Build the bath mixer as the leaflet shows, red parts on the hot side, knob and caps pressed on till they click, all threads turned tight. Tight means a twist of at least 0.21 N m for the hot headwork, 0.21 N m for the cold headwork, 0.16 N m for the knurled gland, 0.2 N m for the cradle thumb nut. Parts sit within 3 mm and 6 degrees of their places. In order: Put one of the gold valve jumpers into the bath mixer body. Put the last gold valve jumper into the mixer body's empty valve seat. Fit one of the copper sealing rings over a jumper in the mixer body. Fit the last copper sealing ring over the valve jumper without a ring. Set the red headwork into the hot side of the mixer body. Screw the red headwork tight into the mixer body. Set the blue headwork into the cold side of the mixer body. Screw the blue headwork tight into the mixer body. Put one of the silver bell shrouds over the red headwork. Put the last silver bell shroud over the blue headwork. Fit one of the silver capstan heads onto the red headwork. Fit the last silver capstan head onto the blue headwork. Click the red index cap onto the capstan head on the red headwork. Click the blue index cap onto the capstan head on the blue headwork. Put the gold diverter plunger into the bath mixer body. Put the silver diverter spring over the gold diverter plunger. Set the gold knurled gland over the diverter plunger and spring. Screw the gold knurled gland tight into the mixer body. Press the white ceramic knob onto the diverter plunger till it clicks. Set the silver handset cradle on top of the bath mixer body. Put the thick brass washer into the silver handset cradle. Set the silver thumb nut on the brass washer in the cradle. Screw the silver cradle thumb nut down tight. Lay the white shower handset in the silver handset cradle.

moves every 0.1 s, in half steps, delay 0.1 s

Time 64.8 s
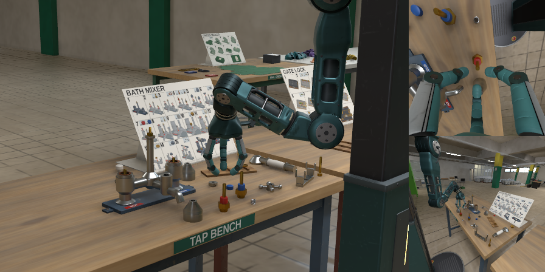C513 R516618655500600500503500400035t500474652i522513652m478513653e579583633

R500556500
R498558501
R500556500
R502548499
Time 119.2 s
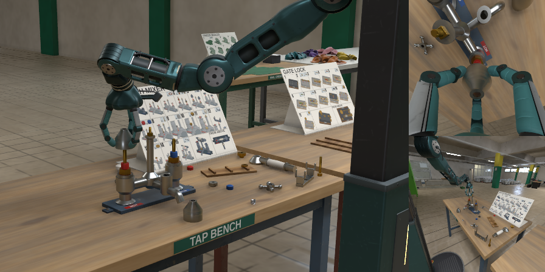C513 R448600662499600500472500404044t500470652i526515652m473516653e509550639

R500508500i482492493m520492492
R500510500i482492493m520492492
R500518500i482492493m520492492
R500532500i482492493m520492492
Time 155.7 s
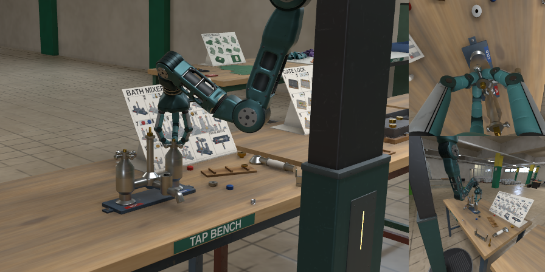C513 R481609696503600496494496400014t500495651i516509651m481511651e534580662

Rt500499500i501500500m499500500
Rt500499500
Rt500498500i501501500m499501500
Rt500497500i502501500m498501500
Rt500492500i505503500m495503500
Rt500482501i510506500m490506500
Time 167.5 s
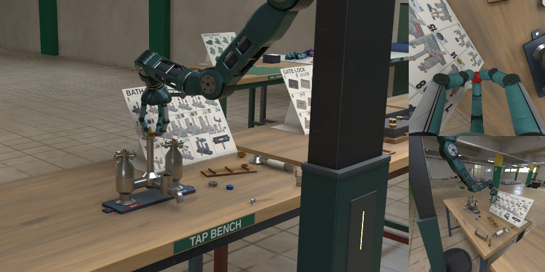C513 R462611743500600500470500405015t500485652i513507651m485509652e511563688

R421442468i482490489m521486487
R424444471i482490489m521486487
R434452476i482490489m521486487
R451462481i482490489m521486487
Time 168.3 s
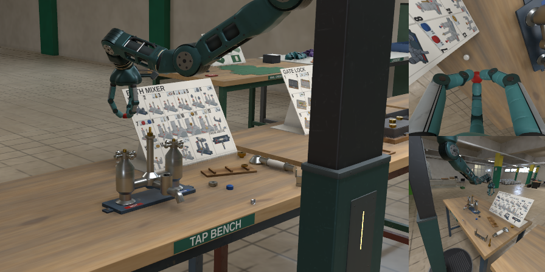C513 R441595735500600500469500405015t500485652i513507651m485509652e493546687

Ri482491489m521486487 B499500501
Ri482491489m521486487 B493500509
Ri482491489m521486487 B481500525
R502498493i482491489m521486486 B467499543
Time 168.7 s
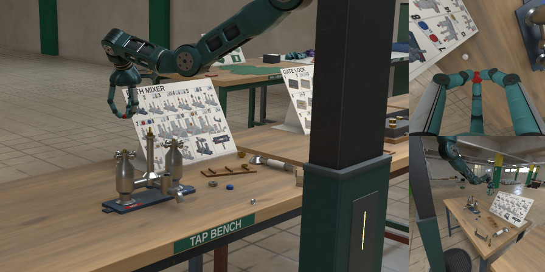C513 R440596732500600500470500405015t500485652i513507651m485509652e494546686

Ri482491489m521486486 B456498557
Ri482491489m521486486 B448497566
R506494492i482491489m521486486 B446497568
Rt499516491i482491489m521485486 B448497566
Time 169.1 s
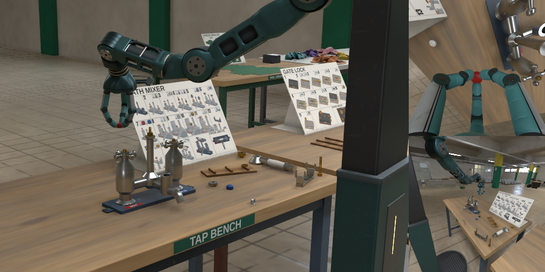C513 R441595695500600500487500401015t500485652i513507651m485509652e500546663

Rt499516491i482491489m521485486 B454497558
Rt499516491i482491489m521485486 B464498546
Rt499516492i482491489m521485487 B477499528
R496502506t499516492i482491489m521485487
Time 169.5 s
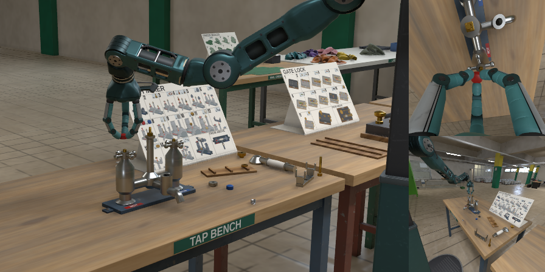C513 R448595662499600501502501400015t500485652i513507651m485509652e512546637

R494504508t499516492i482491489m521485487
Rt499516492i482491489m521485486
Rt499516492i482491489m521485486
Rt499516492i482491489m521485486
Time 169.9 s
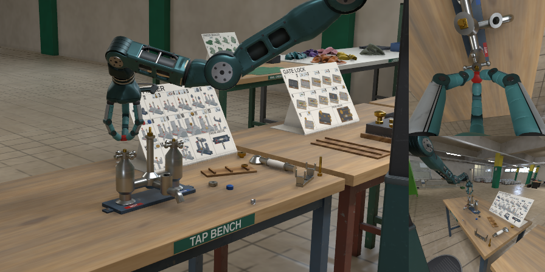C513 R448596662500600500503500400015t500485652i513507651m485509652e514547635

R505496496500500500500t499516491i482491489m521485486
Rt499516491i482491489m521485486
Rt499516492i482491489m521485486
Rt499516492i482491489m521485486
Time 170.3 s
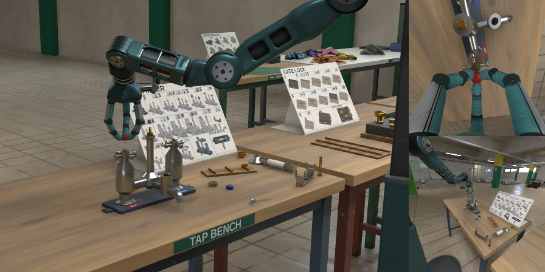C513 R449595662500600500503500400015t500485652i513507651m485509652e514546635

Rt499516492i482491489m521485486
Rt499516492i482491489m521485486
R502504499t499516492i482491489m521484486
R502514499t499516492i482491489m521484486
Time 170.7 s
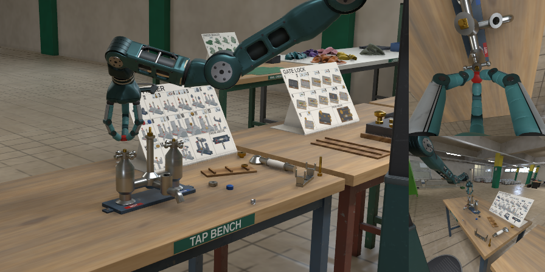C513 R448595662500600500503500400015t500485652i513507651m485509652e514546635

R503522501t499516492i482491489m521484486
R501526504t499516492i482491490m521484486
R501518502t499516492i482492490m521484486
R500508500t499516492i482492490m521484486
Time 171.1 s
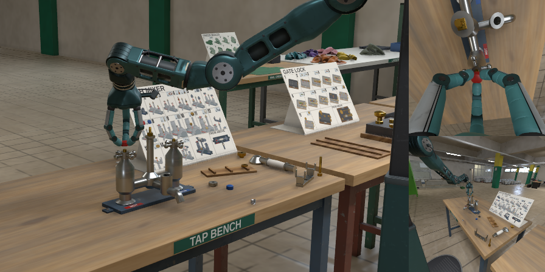C513 R448600662500600500503500400015t500485652i513507651m485509652e514547635

Rt499516492i482491489m521484486
Rt499516492i482491489m521484486
Rt499516492i482491489m521484486
Rt499516492i482492490m521484486
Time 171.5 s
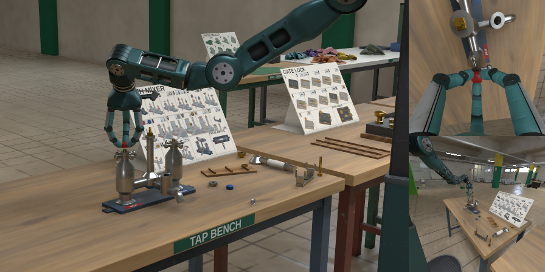C513 R448600662500600500503500400015t500485652i513507651m485509652e514547635

R501502502t499516492i482492490m521484486
R501504502t499516492i482492490m521484486
R500508500t499516492i482492490m521484486
R500508500t499516492i482492490m521484486
R500508500t499516492i482492490m521484486
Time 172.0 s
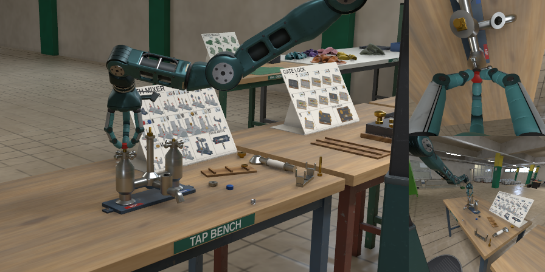C513 R448601662500600500503500400015t500485652i513507652m485509652e514547635

R500506500t499516492i482492490m521484486
Rt499516492i482492490m521484486
Rt499516491i482492489m521484485
Rt499516491i482492489m521484485
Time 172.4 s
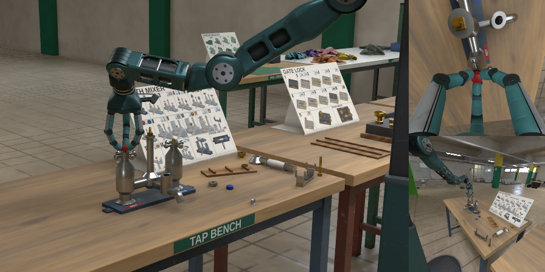C513 R448602662500600500503500400015t500485652i513507651m485509652e514547635

R502500499t499516492i482492490m521484486
R502506499t499516492i482492490m521484486
R500512500t499516492i482492490m521484485
R500518500t499516492i482492490m521483485
R500518500t499516492i482492490m521483485
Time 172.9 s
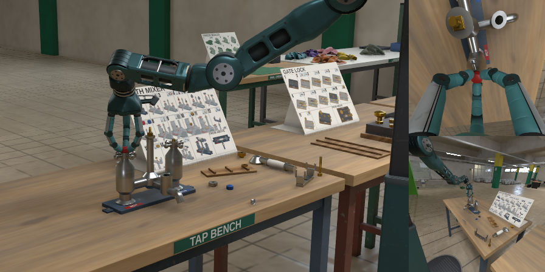C513 R448604662500600500503500400015t500485652i513508651m485509652e514547635

R500520500t499519490i480490487m523482483
Rt499521489i477489485m526481481
Rt499523487i475487483m528480478
Rt499523487i475487483m527480479
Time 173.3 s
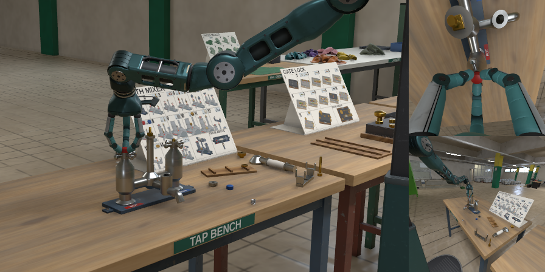C513 R448604662499600500503500400015t500485652i513507651m485509652e514547635

Rt499522487i475487483m527480479
R502512499t499522487i475487483m527480479
R500506500t499522487i475487483m527480479
R500500500t499522487i475488483m527480479
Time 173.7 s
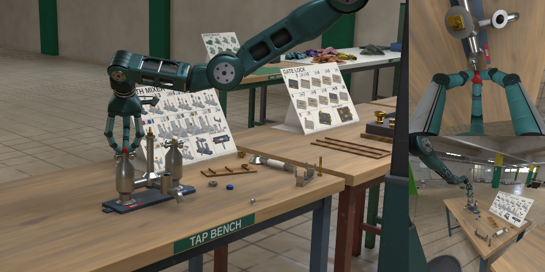C513 R448604662499600500503500400015t500485652i513507651m485509652e514547635

R500494500t499522487i475488483m527480479
R500494500t499522487i475488483m527480479
R501494502t499516492i482492490m520484486
Rt499518491i480491488m522483485
Rt499520489i477489485m526481480
Rt499522488i476488484m528481479
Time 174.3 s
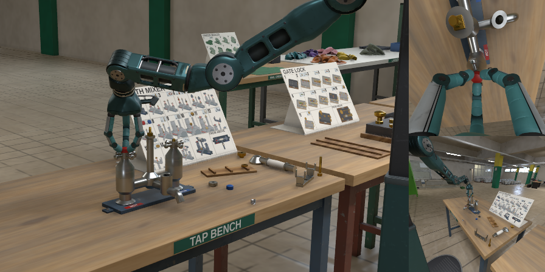C513 R448604662500600500503500400015t500485652i513508651m485509652e514548635

Rt499511495i488494494m514490492
R502494499t500499500i500500501m500500501
Ri501501500m499500500
Rt500498499i501501499m499501499
Rt500498500i501501499m499501499
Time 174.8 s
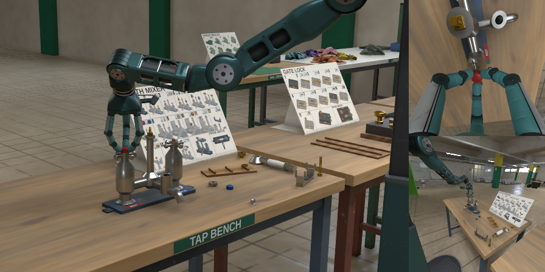C513 R448603662500600500503500400019t500483653i515508652m483510653e514548635

Rt500497500i503502500m498501500
R500502500t500494500i505503500m496503500
Ri505503501m497502500
Rt500496500
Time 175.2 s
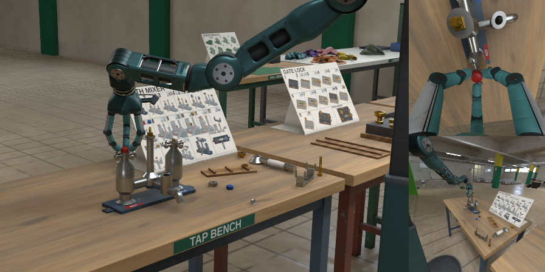C513 R448603662500600500503500400026t500479652i518510652m481511653e514547635

hold
hold
hold
R502486499
R502468499
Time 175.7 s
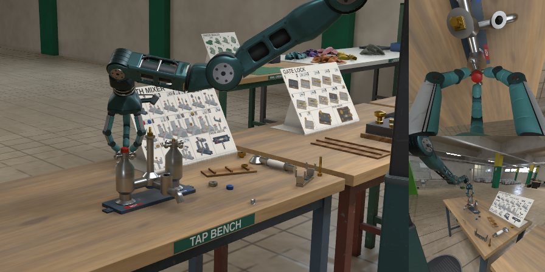C513 R448603662500600500503500400031t500477652i520512653m479512652e514547635

R520460495
R549466489
R579480489
R599492493499500503500
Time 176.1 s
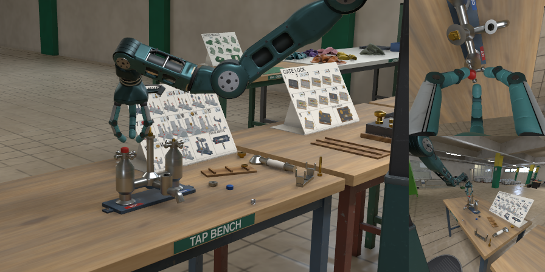C513 R455595661499600500503500400031t500477652i520512653m479512652e518552635

R607506503
R607518515
R601528528501502497500
R595534536502504499500
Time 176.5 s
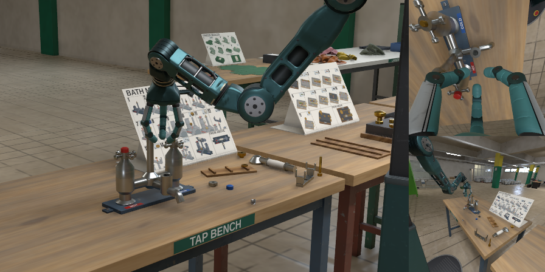C513 R476597662497600500503500400031t500477652i520512653m479512652e534567634

R590540545500506500500
R584544551500508500500
R579548557500508500500
R574552559499508498500
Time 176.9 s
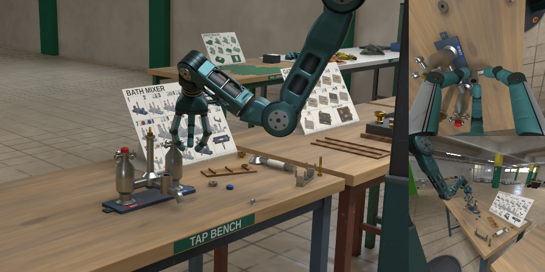C513 R495606672497600500498500400031t500477652i520512653m479512652e551576636

R566556562499510498500
R560560562499510498500
R556564563500510500500
R552568564500510500500
